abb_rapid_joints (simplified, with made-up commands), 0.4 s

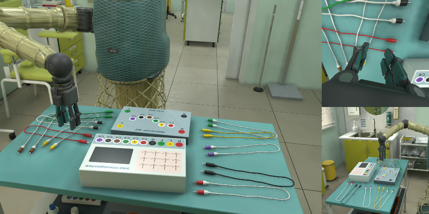R joints 101 27 74 105 98 77 -97, 693 20 84, -1 0 -100, 13 99 0, 44. Torso joints 585. Camera 1505 591 664, -85 -22 -48, -26 97 2
MoveAbsJ [101.2,26.9,74.3,104.7,97.6,77.4,-97.0], v10, fine, tool0;
g_MoveTo 43.7;
Set_torso [584.5];

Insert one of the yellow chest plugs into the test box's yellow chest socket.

MoveAbsJ [100.5,28.5,73.3,100.5,97.1,76.8,-101.5], v150, fine, tool0;
